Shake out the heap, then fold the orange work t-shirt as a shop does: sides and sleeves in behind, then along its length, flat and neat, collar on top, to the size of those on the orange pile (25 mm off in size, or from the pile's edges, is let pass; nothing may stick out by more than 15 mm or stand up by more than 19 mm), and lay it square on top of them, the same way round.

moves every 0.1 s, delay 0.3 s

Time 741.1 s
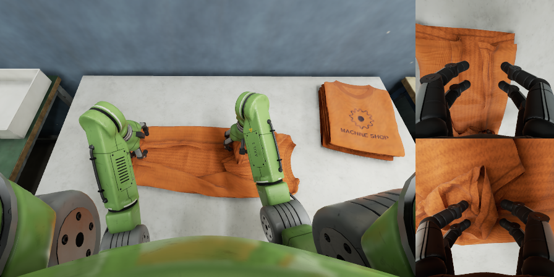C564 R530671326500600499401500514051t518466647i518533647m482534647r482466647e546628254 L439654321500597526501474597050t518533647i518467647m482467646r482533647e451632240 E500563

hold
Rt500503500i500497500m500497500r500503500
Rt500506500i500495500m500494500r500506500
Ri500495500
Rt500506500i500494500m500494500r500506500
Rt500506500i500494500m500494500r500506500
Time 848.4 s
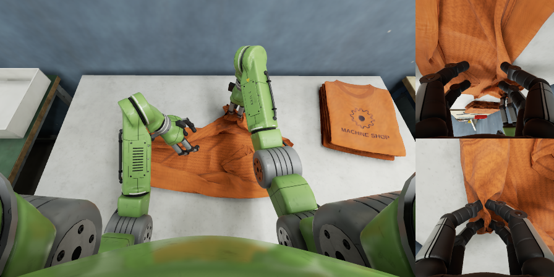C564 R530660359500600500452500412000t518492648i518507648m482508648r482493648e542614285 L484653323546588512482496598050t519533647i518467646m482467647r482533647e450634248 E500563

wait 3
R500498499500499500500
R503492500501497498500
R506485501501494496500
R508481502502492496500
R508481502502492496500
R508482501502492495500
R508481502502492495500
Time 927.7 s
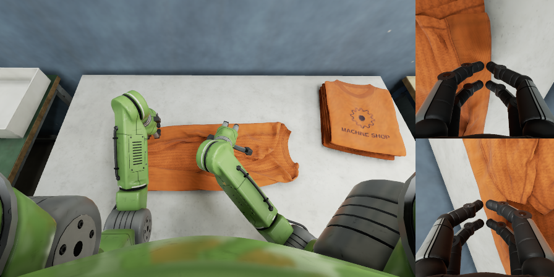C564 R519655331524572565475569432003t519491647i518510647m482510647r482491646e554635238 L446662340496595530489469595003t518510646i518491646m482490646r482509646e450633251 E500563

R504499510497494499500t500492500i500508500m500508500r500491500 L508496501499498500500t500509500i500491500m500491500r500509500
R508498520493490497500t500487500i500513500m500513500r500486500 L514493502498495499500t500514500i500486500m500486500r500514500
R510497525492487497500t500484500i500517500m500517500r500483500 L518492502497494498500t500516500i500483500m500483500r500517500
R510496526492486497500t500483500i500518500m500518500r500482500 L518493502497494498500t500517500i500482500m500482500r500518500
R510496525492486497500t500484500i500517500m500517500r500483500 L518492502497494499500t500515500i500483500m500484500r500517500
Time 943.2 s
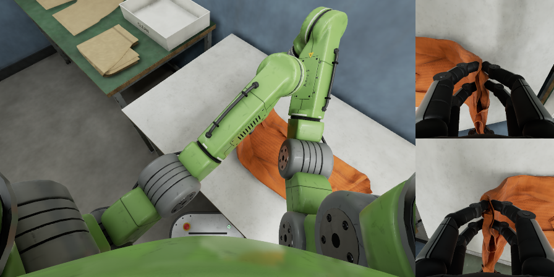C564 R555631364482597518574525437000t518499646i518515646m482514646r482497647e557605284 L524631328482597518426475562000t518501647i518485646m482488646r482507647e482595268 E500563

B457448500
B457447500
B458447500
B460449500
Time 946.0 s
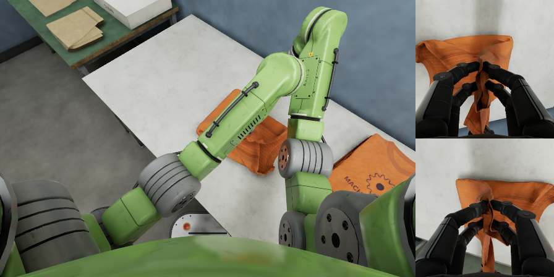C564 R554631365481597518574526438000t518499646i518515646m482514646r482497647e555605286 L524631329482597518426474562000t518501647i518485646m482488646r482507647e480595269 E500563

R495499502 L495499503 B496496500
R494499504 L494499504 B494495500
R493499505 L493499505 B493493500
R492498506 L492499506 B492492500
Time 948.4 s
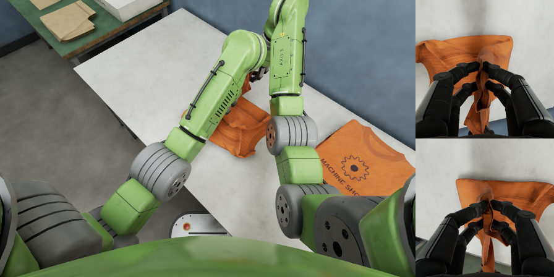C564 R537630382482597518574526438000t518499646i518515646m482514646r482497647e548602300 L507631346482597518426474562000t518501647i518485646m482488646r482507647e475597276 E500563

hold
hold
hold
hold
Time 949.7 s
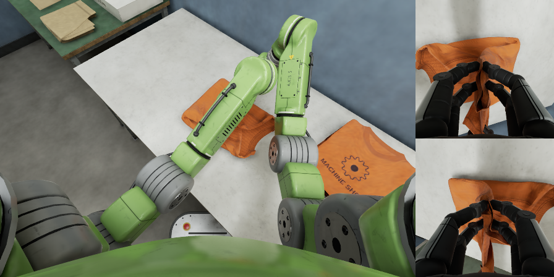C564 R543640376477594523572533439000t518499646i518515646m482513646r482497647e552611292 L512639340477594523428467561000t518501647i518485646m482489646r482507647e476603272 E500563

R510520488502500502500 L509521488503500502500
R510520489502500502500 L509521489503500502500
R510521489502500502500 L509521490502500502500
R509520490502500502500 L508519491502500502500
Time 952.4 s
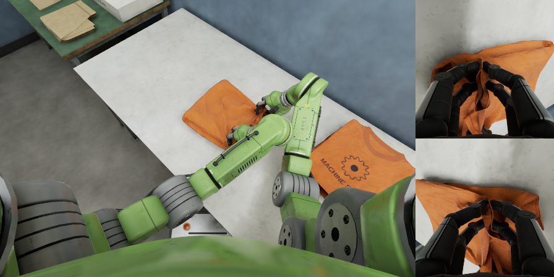C564 R556667365468589531568545442000t518499647i518515646m482513646r482497647e556629272 L524667329468590531431456558000t518501647i518485646m482489646r482507647e481618265 E500563

hold
hold
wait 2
R499498499t500530477i500456470m500457470r500543463 Lt500469477i500544471m500543469r500457466
R500498498t500517487i500469482m500470482r500529478 L499499498t500483487i500532483m500530482r500471480
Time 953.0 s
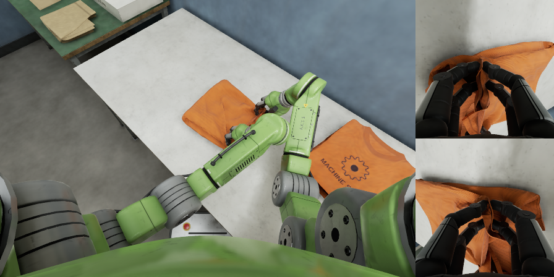C564 R555667365469590531569544442000t518499647i518515646m482513646r482497647e556628273 L523667329469590531431456558000t518501647i518485646m482489646r482507647e480618265 E500563

R500498498t500491498i500494496m500495496r500498495 L500498498t500508497i500506496m500503496r500499495
R500498498t500475500i500512500m500513500r500477499 Lt500524500i500488501m500485501r500519499
R501498498t500474501i500517501m500517501r500475500 L501498498t500525501i500483502m500481502r500521500
R501498498t500481501i500517502m500517502r500478501 L501498497t500519501i500483502m500482502r500520501
R501498497t500494500i500507501m500507501r500491500 L502498497t500506500i500493500m500493500r500508500
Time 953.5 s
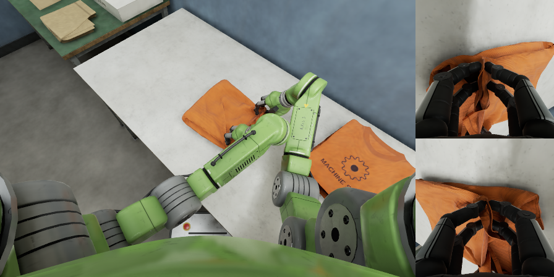C564 R556667364469590531569544442002t518493645i518511644m482512644r482493645e556628272 L523667329469590531431456558004t518508645i518488644m482489645r482510646e480618265 E500563

R502497496499500499500r500499500 L502498496499500499500
R503498496t500501500m500499500 L503498496i500501500m500501500r500499500
R504498496499500498500t500501500 L504498495499500498500t500499500
R504498495 L505498495
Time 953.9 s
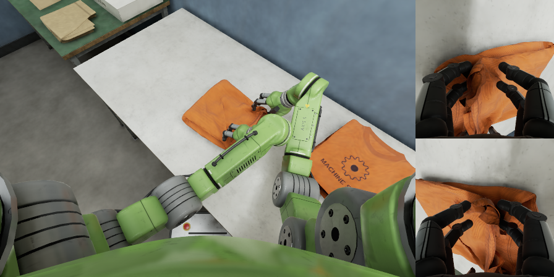C564 R556667364469590531569544442042t518471646i518528646m482529646r482470646e556628272 L524667328469590531431456558042t518529647i518471646m482471647r482529646e480618265 E500563

R505497494499500499500 L505497494499500499500
R506497493498500498500 L505497493498500498500
R507496493497500497500 L506496493497500497500
R507496493496500496500 L507496493496500496500
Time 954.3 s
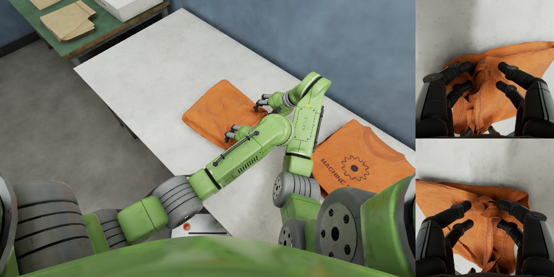C564 R558666362470591529570542441041t518472646i518528646m482528646r482472646e556628272 L526666327471591529431458559040t518528647i518472646m482472647r482528646e481618265 E500563

R507495493496500496500 L508496492496500496500
R506495493497500496500 L507495493497500496500
R506494493497500496500t500497500i500504500m500504500r500496500 L507494493497500496500t500503500i500497500m500497500r500503500
R505492495495500495500t500491500i500509500m500509500r500491500 L504492495495500495500t500508500i500491500m500491500r500508500
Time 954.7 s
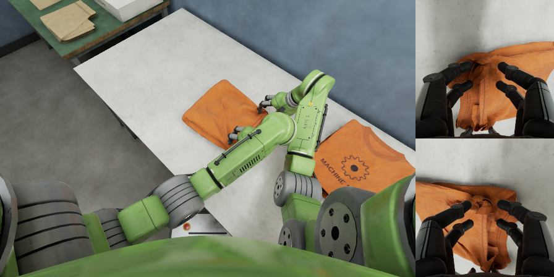C564 R562665359474593525571536440041t518472646i518528646m482528646r482472646e557627272 L529665324475593525429464561040t518528647i518472646m482472647r482528646e482617265 E500563

R503490497493500494500t500491500i500509500m500509500r500491500 L503490496494500494500t500509500i500490500m500491500r500509500
R502489499493500493500 L501489498493500494500
R501488500493500493500 L501488499493500493500m500497500
R500487500493500493500 L500487499493500493500
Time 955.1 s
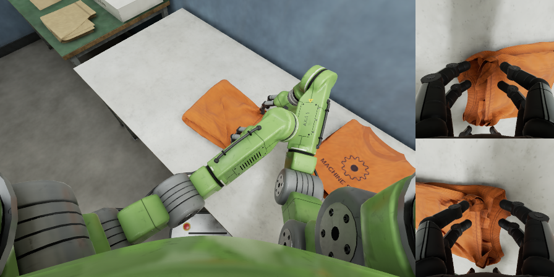C564 R565662357480596520573528438052t518466646i518534647m482534646r482466646e557625273 L532662322481596520427473562051t518534647i518467646m482467647r482533646e482616266 E500563

R501487500494500494500 L501487498494500493500
R500491499496500496500 L500492499496500496500
hold
L499499499
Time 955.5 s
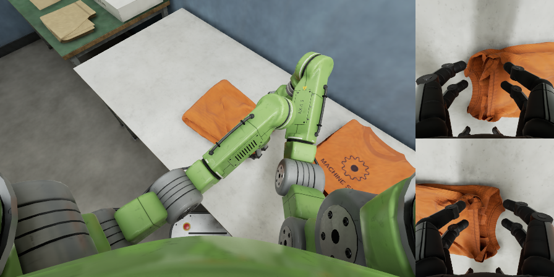C564 R566658357490599510575514435059t518462646i518537646m482537646r482463646e556620278 L533657321490599510425486564060t518538647i518462646m482463647r482537646e481614267 E500563

hold
Rt500497500i500503500m500503500r500497500 Lt500503500i500497500m500497500r500503500
R499500500t500492500i500509500m500509500r500491500 L499501500t500508500i500492500m500491500r500509500
R498502500t500487500i500514500m500514500r500486500 L499502500t500513500i500487500m500486500r500514500
R498503499t500484500i500517500m500517500r500483500 L499502500t500516500i500484500m500483500r500517500
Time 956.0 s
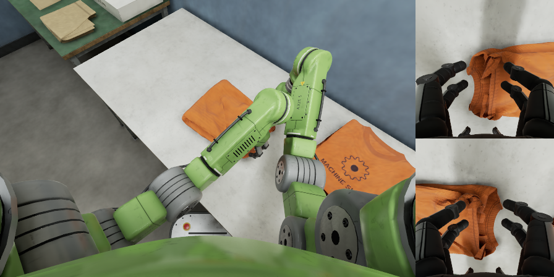C564 R566656357492599507575511435059t518462646i518538646m482537646r482463646e556617280 L533656321492599508425489565060t518538647i518462646m482463647r482537646e480613268 E500563

R498502499t500484500i500516500m500517500r500483500 L499502500t500512500i500487500
R498502499i500511500m500511500r500489500 L499503501r500507500
R498502499 L498503501
R498502499 L498503500
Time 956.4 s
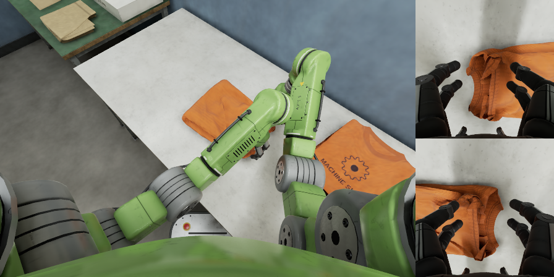C564 R566657357492599507575511435086t518449647i518551647m482551647r482449646e556618280 L533657321492599507425489565086t518551647i518450647m482449647r482551647e480613268 E500563

R498502499 L499502500500500501500
R498502500 L499502500
R498502500 L499502500
R498502499 L499503500
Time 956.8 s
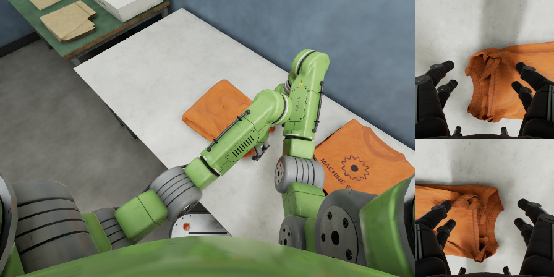C564 R565659357492599507575511435107t518438647i518562647m482562647r482438647e556618280 L533658322492599508425489565099t518558647i518442647m482443647r482558647e480614269 E500563

R498502499 L499503501
R498502499 L498502501501501500500
R499502499501501500500 L499502500
R499502499 L499503500
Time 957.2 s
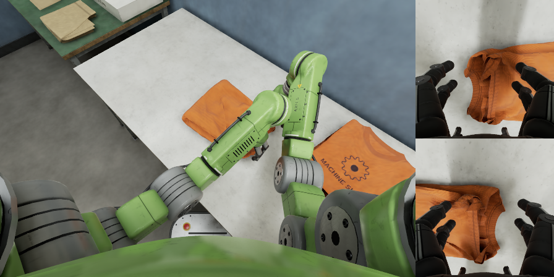C564 R565660357492599507575511435107t518438646i518562647m482562647r482438647e555619280 L533660322491599507425489565100t518558647i518442647m482443647r482558647e481614269 E500563

R498503499 L499503500
R498507500 L499507500
R499512499 L499512499
R500515499 L499515499
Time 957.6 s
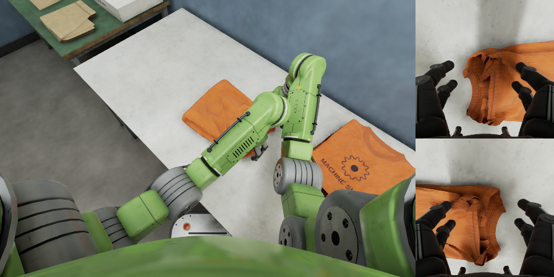C564 R565661357492599508575511435107t518438646i518562647m482562647r482438647e555620279 L533661323491599508425488565100t518558647i518442647m482443647r482558647e481615269 E500563

R499514499 L499515499500500500500
R499514499 L499515499
R499514499 L499515499e499504499
R499515499500500500500 L499515499e499502499
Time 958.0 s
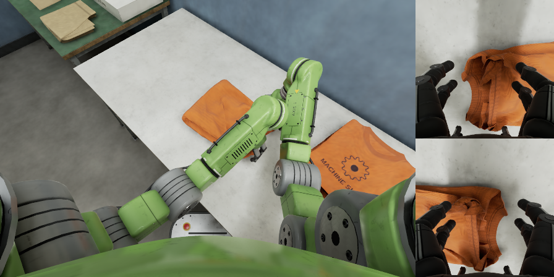C564 R564666357492599508575511435107t518438646i518562647m482562647r482438647e555622279 L533666323491599508425488565100t518558647i518442647m482443647r482558647e480617269 E500563

R499514499 L499513499
R499508499 L499508499
Rt500503500i500498500m500497500r500503500 Lt500497500i500503500m500502500r500497500
R498499500t500506501i500494501m500494501r500507501 L498500500t500494500i500506501m500505501r500494501
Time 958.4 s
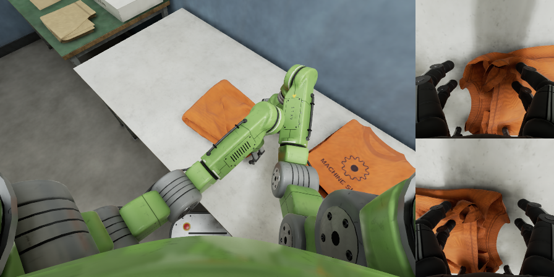C564 R564672357492599508575511434107t518438646i518562647m482562647r482438647e555624278 L533672323491599508425488565100t518558647i518442647m482443647r482558647e480619268 E500563

R497499501t500515501i500481502m500480502r500520502 L497500501t500487500i500517501m500516501r500483501
R497499501t500526500i500463499m500463499r500538499 L496500501501500501500t500477499i500532498m500532498r500468498
R497500501501500501500t500536495i500449490m500449490r500551490 L497500501t500467495i500546490m500547490r500454490
R497500501t500531493i500459487m500459487r500541487 L497500501t500470493i500538488m500539488r500461488
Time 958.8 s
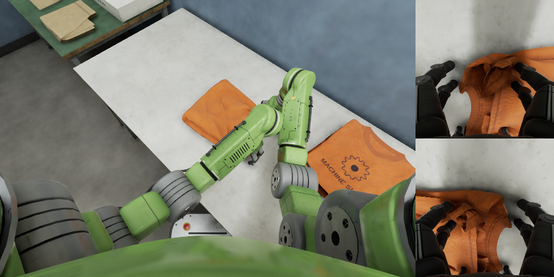C564 R564674357492599508575511434103t518441647i518560647m482559647r482441647e555625278 L533674323491599508425488565094t518555647i518445647m482444647r482555647e480620268 E500563

R497500501t500520493i500477489m500477489 L497499501t500482495i500520492m500521492r500479492
R497500501t500501500i500502500m500501500r500500499 L497499501t500500501i500498501m500498501r500502501
R497500501t500496503i500512506m500508504r500493504 L496500501t500506503i500488506m500492504r500508504
R497500501t500486504i500524508m500520506r500480506 L496500501501500501500t500515504i500477507m500480506r500520506
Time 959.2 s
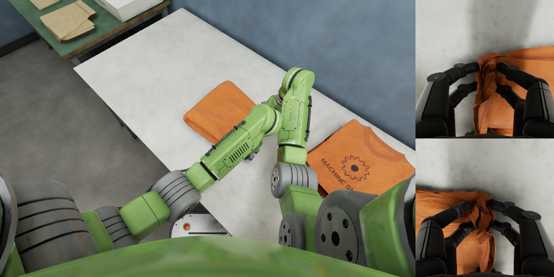C564 R563674358491599509574513434016t518478643i518510641m482511641r482489641e555625278 L532674324490599509426487565016t518521643i518489640m482488641r482512640e479620268 E500563

R497499501501500501500t500492504i500516506m500515506r500484506 L497500501t500507503i500484506m500486505r500514505
R497499501t500490502i500515503m500517503r500482503 L497500501t500509502i500485503m500487503r500513503
R497499501t500497501i500506501m500506501r500489502 L497500501t500503501i500495501m500495501r500505501
R496499502t500493500i500508500m500507500r500486500 L497499501501500501500t500509500i500492500m500492500r500510500
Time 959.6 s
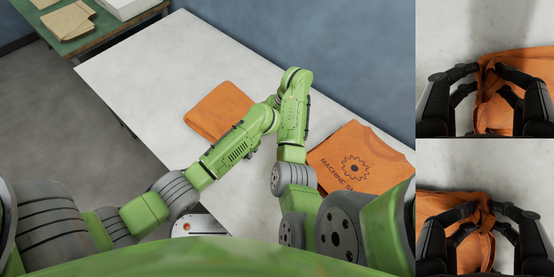C564 R562675359491599509575513435026t518477645i518518644m482519644r482482644e555625279 L531674325490599509426486565028t518525645i518480644m482480644r482520644e479620269 E500563

R496499502501500501500t500498500i500503500m500501500r500492500 L497499501t500504500i500498500m500498500r500505500
R497499501t500493500i500507500m500506500r500489499 L497499501t500506500i500495500m500495500r500507500
R498499501t500497500i500503500m500503500r500494500 L497500501501500501500t500500501i500499500m500499500r500501500
R497499501501500500500t500497500i500503500r500497500 L497500501t500499500
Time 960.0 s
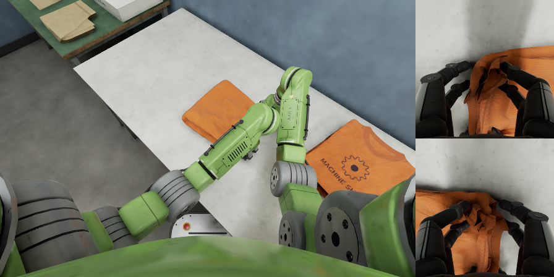C564 R561675360490599509574514435048t518468647i518532647m482533647r482464647e554625279 L530675326488599510426485565050t518533647i518467647m482468647r482532647e479620269 E500563

R497500501r500504500 L497500501t500499500i500502500m500502500r500498500
Rr500506500 Lt500495499i500508499m500509499r500492499
Lt500493499i500512498m500512498r500489499
R499499499 Li500508498m500508498r500493499
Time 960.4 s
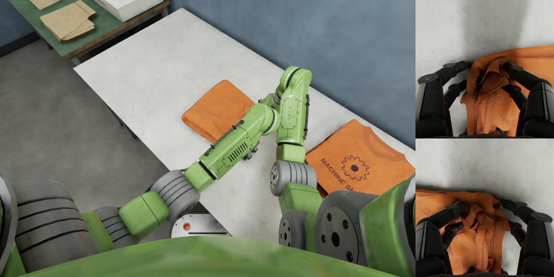C564 R560675361489599510574515435058t518463647i518537647m482537647r482456647e554625279 L529675326487599511426483565056t518536647i518464647m482465647r482536647e479620269 E500563

Lt500496500i500505500m500504500r500496500
hold
Li500501501
Lt500498500m500501500
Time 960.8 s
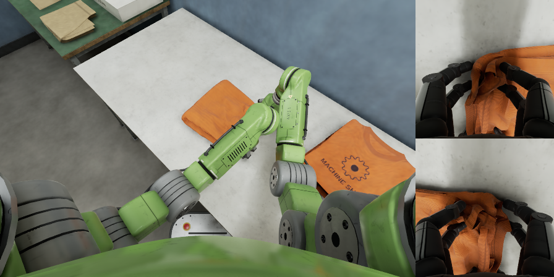C564 R560675361489599511574516435059t518462647i518537647m482537647r482461647e554625279 L529675327487599511426483565040t518530646i518474645m482474645r482527646e479620269 E500563

hold
Rt500498500i500502500m500502500r500499500 Lt500499500
L499499500501500501500t500502500i500497500m500497500r500502500
R500499498t500497500i500503500m500504500r500497500 L498499500502500502500i500496501m500496501r500503501
R501499498r500498500 L498500500t500503501i500495501m500495501r500504501
R500500498499502499500i500502500 L498500500501500501500t500502500i500497500
R499500498499506499500 Lt500501500m500498500
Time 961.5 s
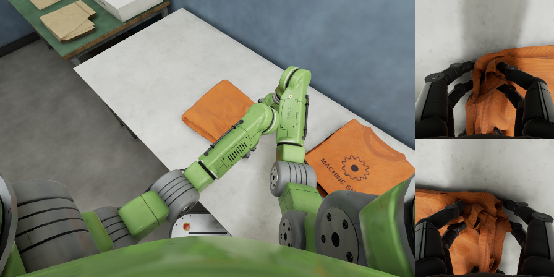C564 R560675361489599511574516435061t518461647i518538647m482538647r482461647e554625279 L528675327487598512426482565037t518528646i518475646m482475646r482526646e479620269 E500563

R497499497500508500500
R497499496501509500500
R496499497500509500500
R496500497500509500500
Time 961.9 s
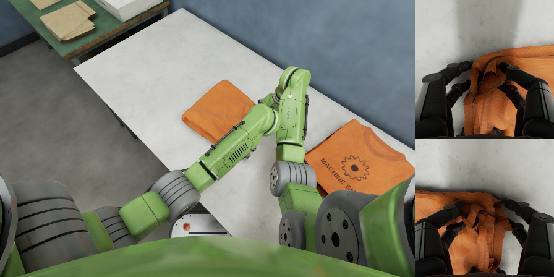C564 R560675361490599510572514432065t518459647i518541647m482541647r482459647e554625279 L528675327485598513426480565044t518530646i518470647m482470647r482530647e479620269 E500563

R497500498501507501500t500502500i500497500m500497500r500503500 Lt500498500i500503500m500503500r500497500
R498500499501504501500t500509499i500487498m500487498r500513498 L498499500501500501500t500494499i500509498m500510498r500490498
R497500501501502501500t500519496i500473494m500473494r500526494 Lt500487497i500518495m500519495r500481495
R497499502502501501500t500529491i500460486m500460486r500539486 L498500500501500501500t500482495i500524492m500525491r500475491
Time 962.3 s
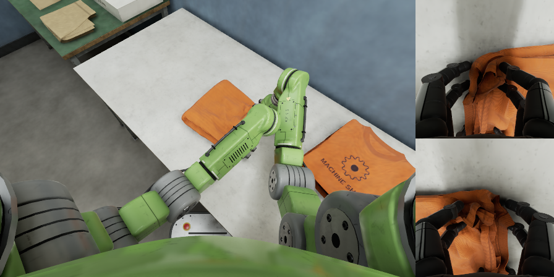C564 R559675360491599512562515423065t518459647i518541647m482541647r482459647e553626277 L528675327485598513426480565044t518530646i518470646m482470647r482530647e479620269 E500563

R497499501502501501500t500524494i500470490m500470490r500530490 L498500500502500501500t500487496i500517495m500517494r500483494
R498499501502501501500t500511499i500489498m500489498r500512498 L498500500502500502500t500495500i500506500m500506500r500494500
R498499501t500503501i500499502m500496501r500504501 L498500500i500501502m500503501r500497501
R498499501502501501500t500495502i500508504m500504503r500495503 L498500500501500502500t500502501i500495502m500497502r500502501
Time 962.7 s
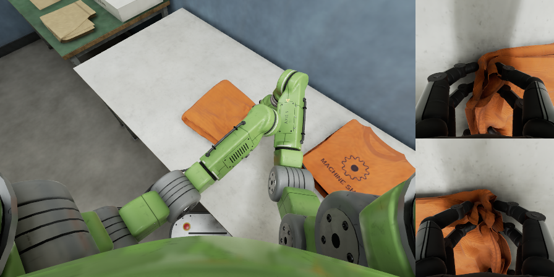C564 R558675360490599514559517421019t518479642i518514641m482515641r482485641e553627276 L528675327484598514427478564015t518517644i518487642m482487642r482512642e479619268 E500563

R497500501t500490504i500515506m500512505r500487505 L498500500t500506502i500490504m500492503r500508503
R497500501502501501500t500487504i500519506m500517505r500482505 L498500500502500501500t500507502i500488503m500490503r500511503
R497500501t500490502m500516503r500485503 L497500501502500501500t500506502i500491503m500491503
R498499500r500489501 Lt500503501i500496501m500495501
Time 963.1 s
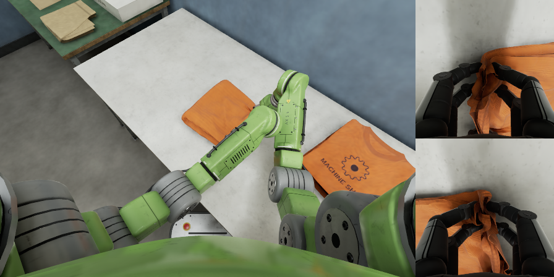C564 R558675361489598516558520421009t518485643i518509641m482512642r482489642e553628276 L527674328481597516427475564010t518515644i518489643m482488644r482512644e480619268 E500563

Ri500503500r500493501 L499499499m500498500
Rr500499501
Rr500501500
Rm500503501r500502500
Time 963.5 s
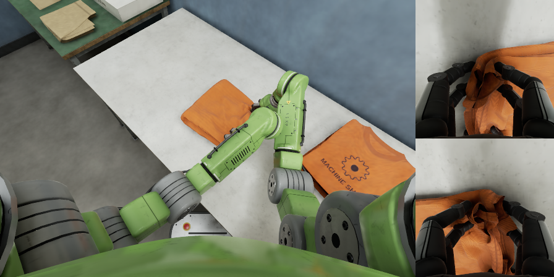C564 R557675362488598518557522421040t518472647i518527647m482527646r482472646e553628275 L527675328480596518428473564029t518522647i518478647m482477647r482522647e480620268 E500563

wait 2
R499500500501499501500t500501500i500498500m500501501r500502500 L499500500t500499500i500501500m500502500r500499500
R499500501502497502500t500504499i500494499m500495499r500506499 L498500500501500501500t500498500i500502500m500503500r500498500
R498501502503496502500t500511497i500484496m500485496r500516496 Lt500495498i500508498m500507498r500493498
R498500502503496502500t500517495i500476492m500476492r500524492 L499499500501500501500t500489496i500515495m500514495r500485495
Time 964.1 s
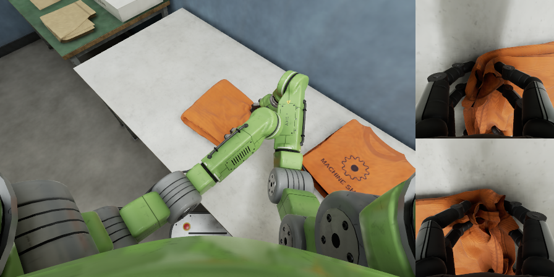C564 R557675362488598518557522420041t518471646i518529647m482529647r482471647e553628276 L527675328480596518428473563029t518523647i518478647m482477647r482522647e480620268 E500563

R498499502503497501500t500516495i500478491m500477492r500523491 L498499500501500501500t500485495i500521492m500521492r500479492
R498499502503497501500t500512497i500484494m500483495r500516494 L498499500501500501500t500487496i500518493m500518493r500482493
R498500502502496502500t500509498i500489497r500513496 L498500500501500501500t500492497i500511496m500511496r500488496
R499500501502496502500 L498500500501500501500t500494498i500507498m500507498r500491497
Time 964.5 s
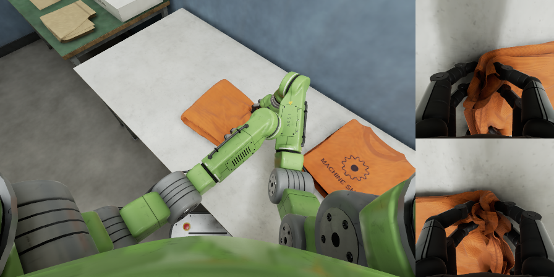C564 R557675363484597520560526424016t518482644i518514643m482516643r482485643e554628275 L526675329478596519428471563016t518517645i518485645m482484645r482515645e480619268 E500563

R499500501502496501500m500488496 Lt500496499i500505499m500505499r500494498
R499500501501496500500i500489496m500489496r500513495 Lt500495499m500506499r500493498
R499499501500496500500t500508497i500490496 L498500500i500506498m500507498
R499499501500496500500t500510497i500487495m500487495r500515494 Lt500493498i500509497m500509497r500490497
